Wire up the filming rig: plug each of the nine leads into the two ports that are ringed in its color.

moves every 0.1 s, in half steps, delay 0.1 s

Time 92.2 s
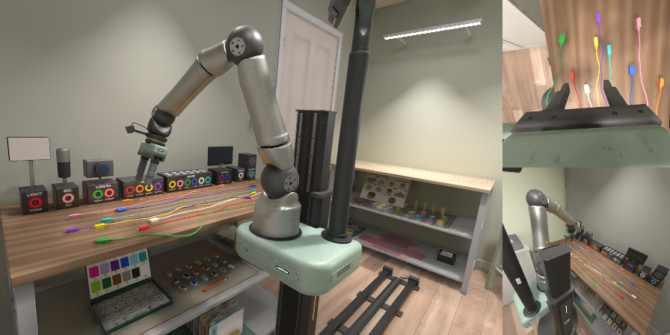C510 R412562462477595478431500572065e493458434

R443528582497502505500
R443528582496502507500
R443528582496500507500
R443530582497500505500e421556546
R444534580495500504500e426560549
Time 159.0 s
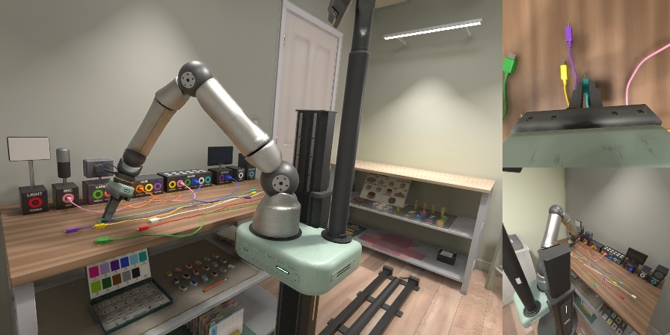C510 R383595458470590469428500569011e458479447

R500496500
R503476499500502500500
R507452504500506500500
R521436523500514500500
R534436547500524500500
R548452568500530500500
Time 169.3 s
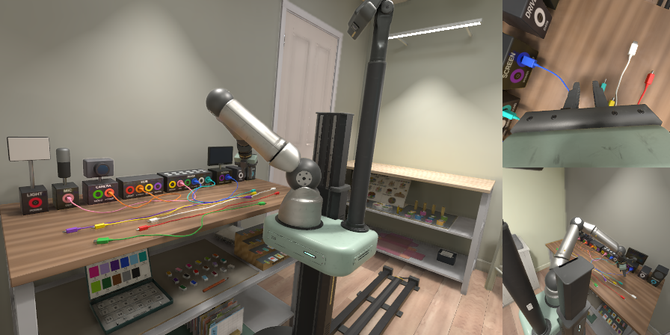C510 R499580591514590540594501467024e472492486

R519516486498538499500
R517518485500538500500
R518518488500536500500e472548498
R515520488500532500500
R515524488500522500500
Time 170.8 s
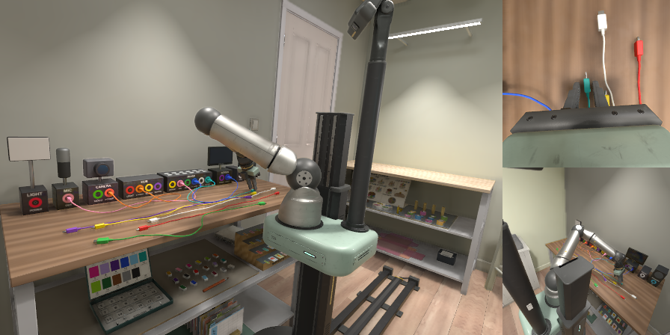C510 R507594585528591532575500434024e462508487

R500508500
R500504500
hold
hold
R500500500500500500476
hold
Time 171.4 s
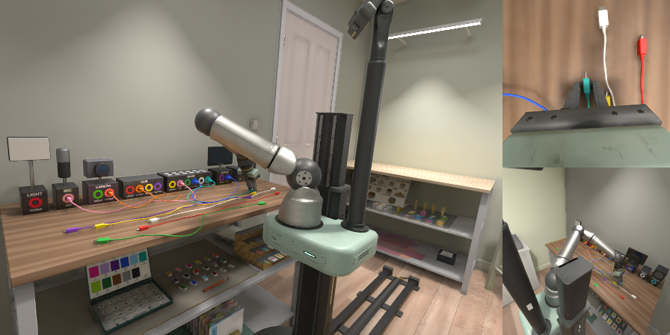C510 R507596585528591532576500435024e462509487

hold
hold
R500496500
R501478498e502494494
R503458499500496500500e505482489
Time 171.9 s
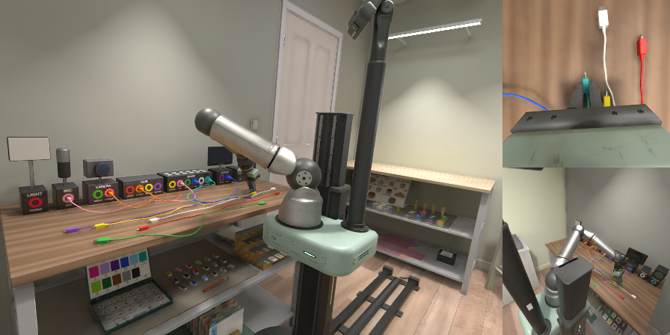C510 R507596585528591532576500435011e462509487

R504452508500484500500e516464494
R506456516500474500500
R509460530500468500500
R509466540500466500500
R511474548500464500500
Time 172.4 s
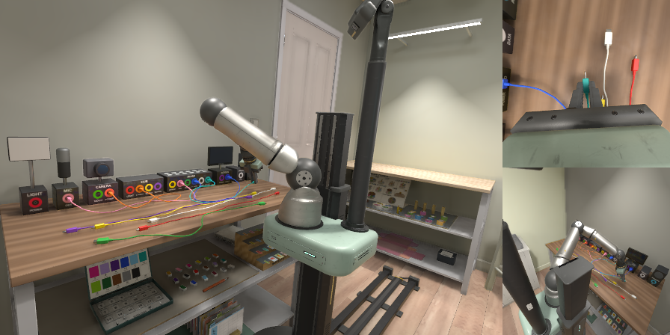C510 R508584589521591536586500449011e467499488

R512482551500464500500
R512488554500464500500
R511492555500464500500e547474553
R511494555502464501500e546480554
R509498554502464501500e548484554
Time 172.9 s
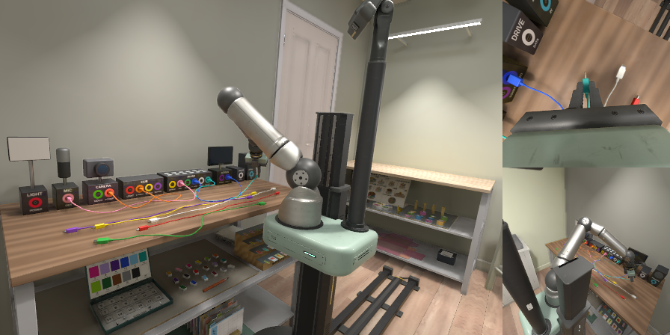C510 R511579603508591541598500481011e480488501

R511498555500464500500
R511498555500464500500
R509498554500466500500
R509500554500466500500
R507502555500464500500
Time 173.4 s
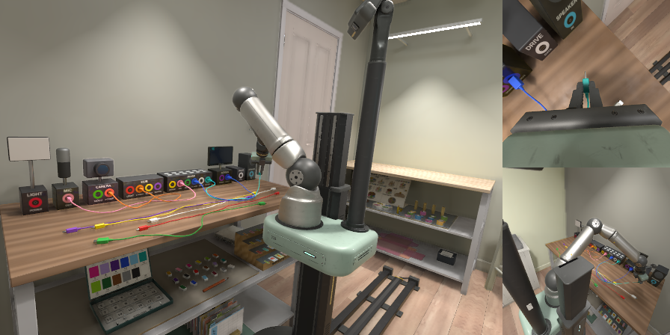C510 R514579618494591542599500515011e493486516

R507502555502464501500
R504506555502464501500
R501510556500464500500
R495512554500464500500
R490514551499466502500
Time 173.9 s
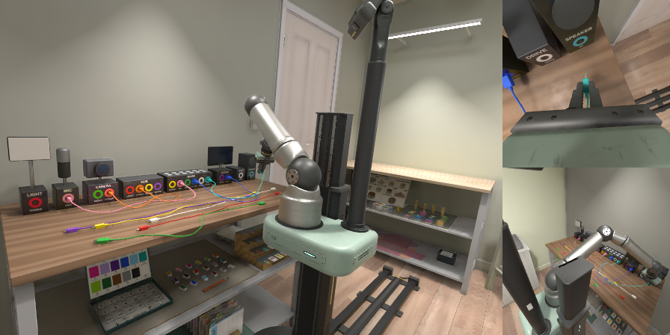C510 R516580634480591537588500547011e505492531

R486518546499466502500
R482522541502470501500
R478524533502480501500
R476522525500490500500
R486514514
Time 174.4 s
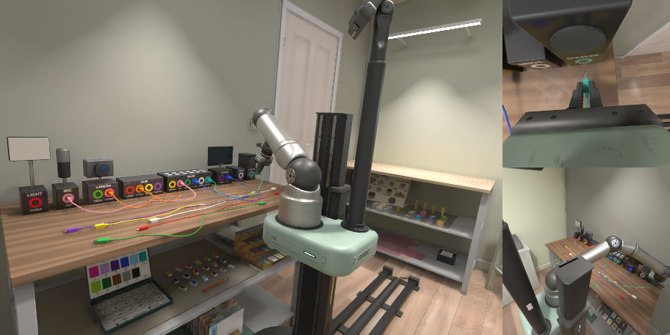C510 R512586646470591530571500570011e512504544

hold
R500498500
hold
hold
hold
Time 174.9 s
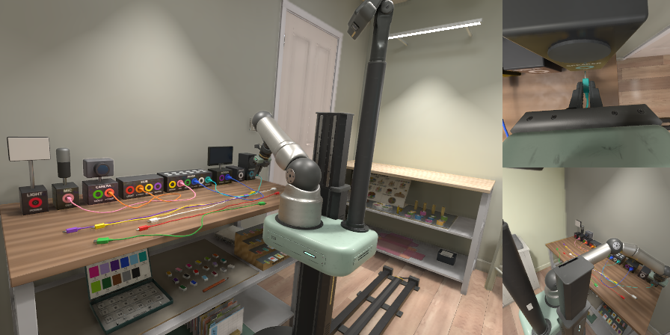C510 R510587647470591529570500571011e512506545

R499500502
R495500504
R493500507
R492500509
R487502513e494518506
R482500517
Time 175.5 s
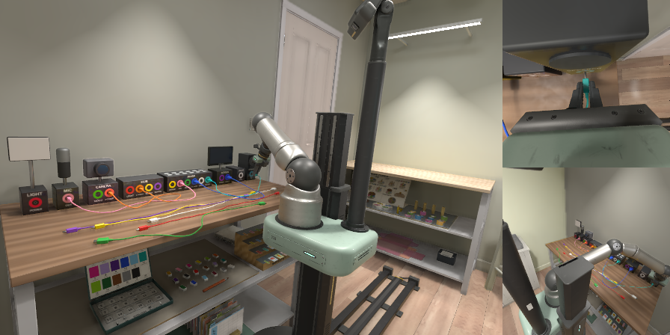C510 R508587649470591529570500571011e512508546

R482500517
R487500513
hold
hold
R487500513
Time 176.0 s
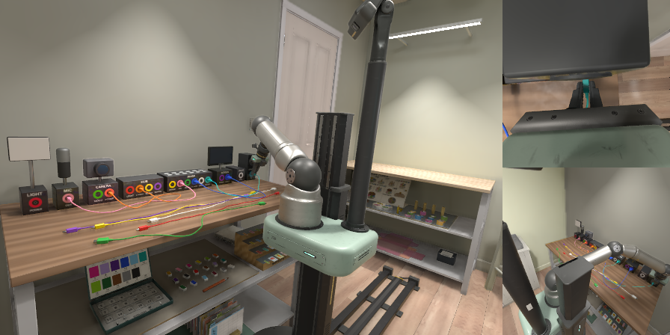C510 R506587651470591528570501571011e512511548

R482500517
R481500518
hold
R489500509
R499500502
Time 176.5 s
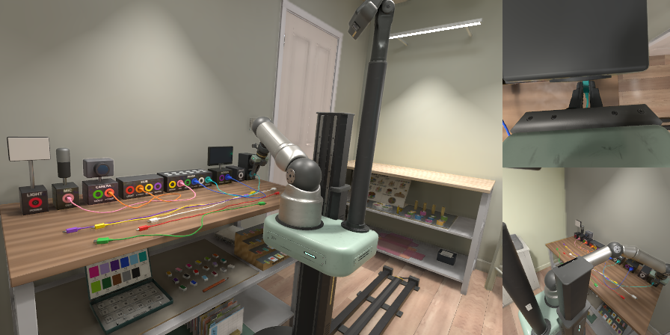C510 R506587651471592527570501571011e512512548

R501500498
hold
hold
R501500498500500500510
hold
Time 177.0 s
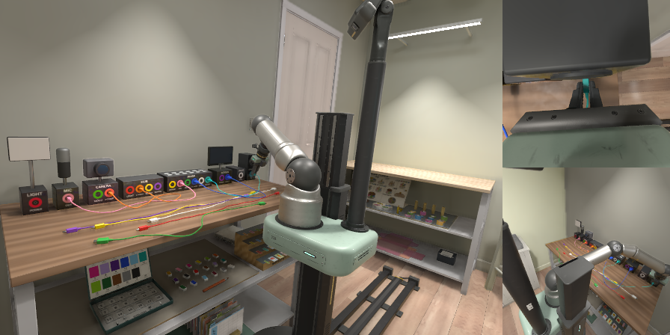C510 R506587651470591530570500571011e512510547

hold
hold
R501498498
R506482492
R512466482500504500500
R516460469500516500500
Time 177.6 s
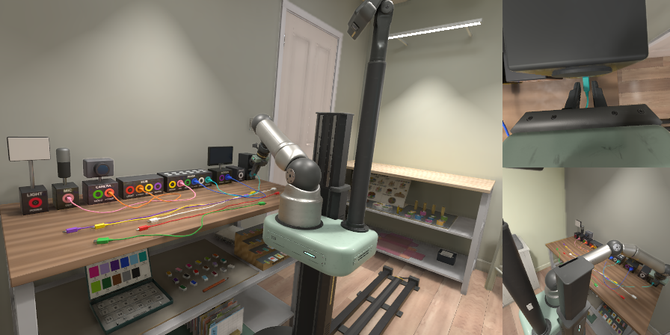C510 R506586650470591530570500571021e512509546

R512466460500526500500
R506474448500532500500
R505480441500534500500e454452438
R501484438500536500500e453458437
R499490437498536499500
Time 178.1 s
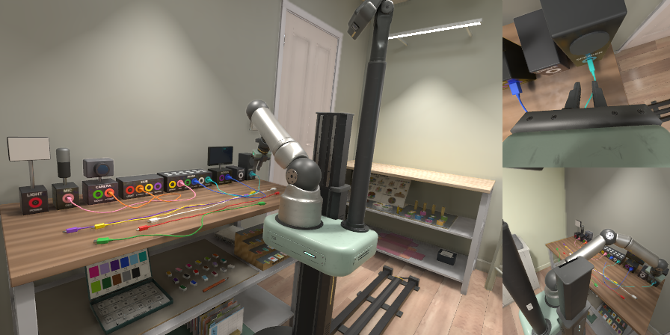C510 R509577638477590536585500552021e504495533

R499494437498536499500
R496496437500536500500
R494498436500536500500
R494500436498534499500
R496498437498534499500
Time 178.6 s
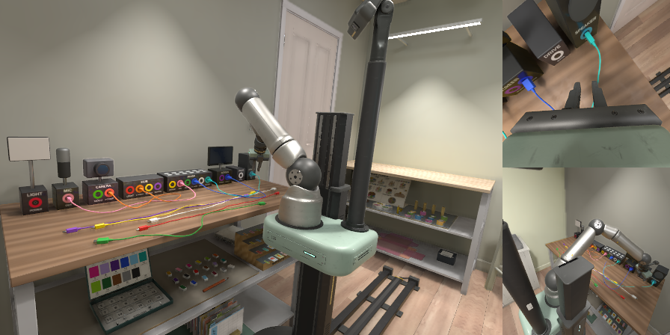C510 R509575621491590542598501520021e493486516

R496498437498536499500
R494500436498536499500e451508436
R494502436500536500500e451514436
R496504437500536500500
R498506438500534500500
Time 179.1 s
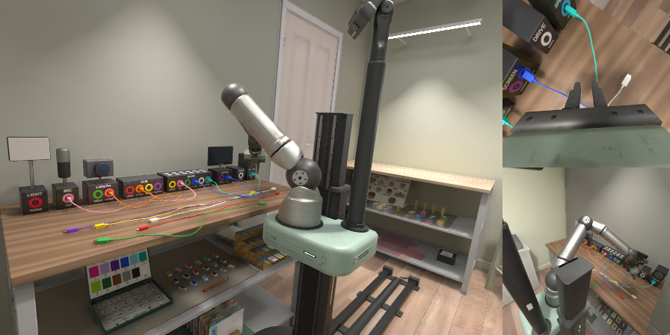C510 R507575603505591542599501486021e482485498

R496510437498534499500
R496514437498536499500
R497522440498536499500
R499526444500536500500
R498532448500534500500e459552461
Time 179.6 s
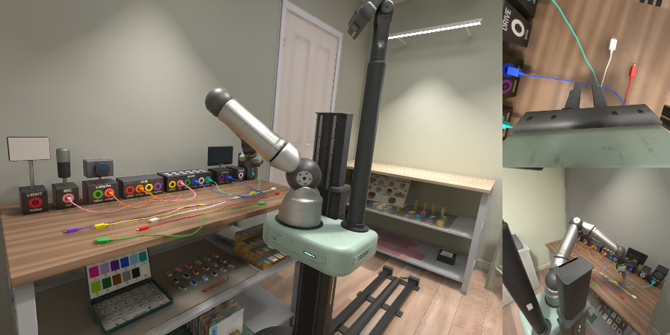C510 R506578586519591538589500454021e470493483

R498536456500530500500
R499538466498520499500
R501532474498510499500
R500520486
hold
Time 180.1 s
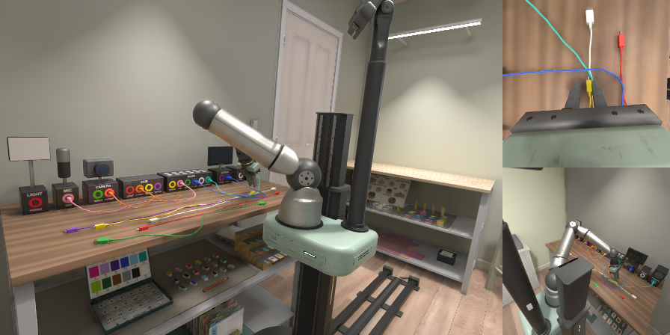C510 R506587575527591532576500435021e462503475

hold
hold
R502514501502500501497
R504528501
R503530499
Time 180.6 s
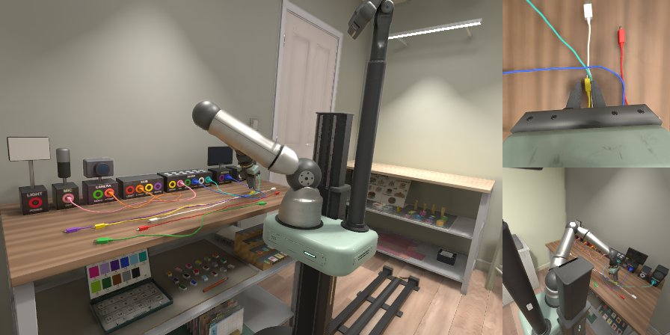C510 R506590574527591533576501435018e462504476

R500524500
R500516500
R500508500
R500504500
hold
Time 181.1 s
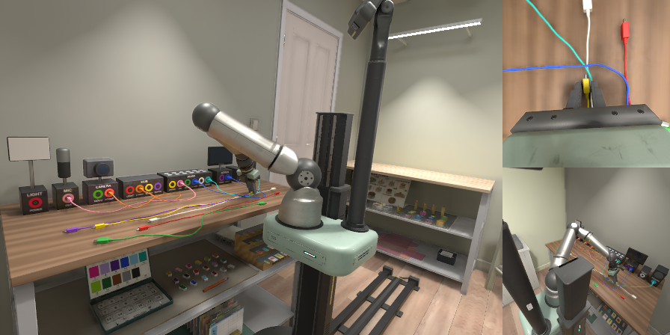C510 R507595574527591533576500435018e462505478

R500502500500500500482
hold
hold
hold
R501490498
R501468498500498500500
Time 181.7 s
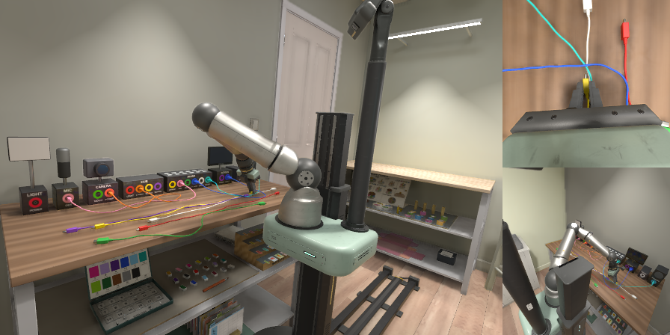C510 R507595574527590533576500435011e462505478

R492450494500490500500e509476475
R477442487498480499500
R458446480498470499500
R442458476500466500500
R428474474500466500500
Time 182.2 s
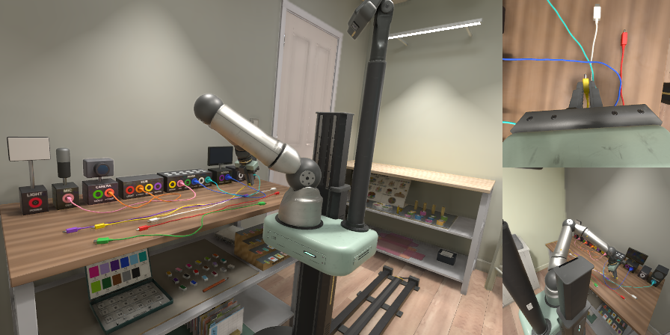C510 R502583572522591536585500447011e465497469

R422486472500464500500e517480449
R421494471500464500500
R421496471500464500500
R420498473500464500500
R421500471499464502500
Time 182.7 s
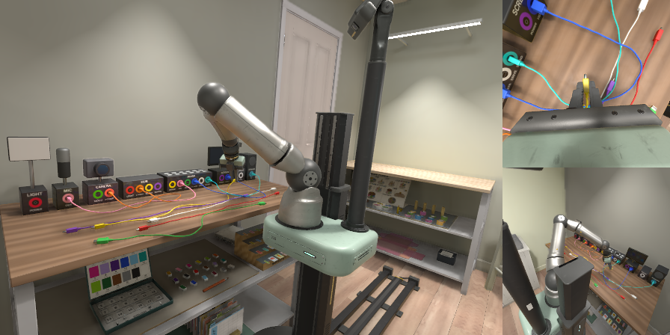C510 R481578564510590541598500478011e471491456

R421500471500464500500
R421500471500466500500e514488483
R421500471500464500500e512488486
R422498472499464502500e514486493
R421498471499464502500
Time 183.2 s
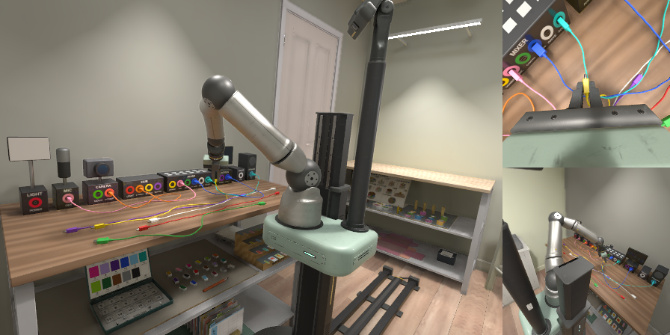C510 R459578556496590542599499512011e475486451

R421500471500466500500
R420500473500466500500
R419502477499464502500
R420506483499464502500
R420510487500464500500
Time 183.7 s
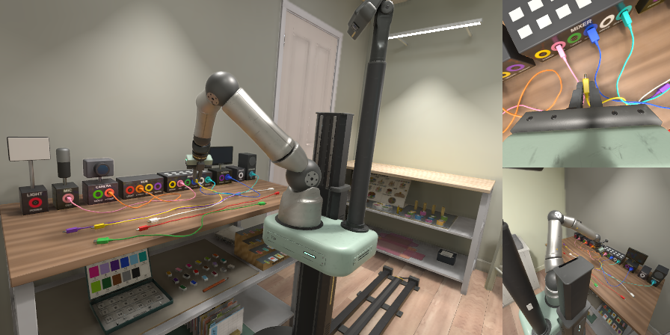C510 R437578549482591538590500544011e477484452

R422518498500466500500e482512534
R430526511499468502500e477518545
R443530520499474502500
R460528524502484501500
R476520518
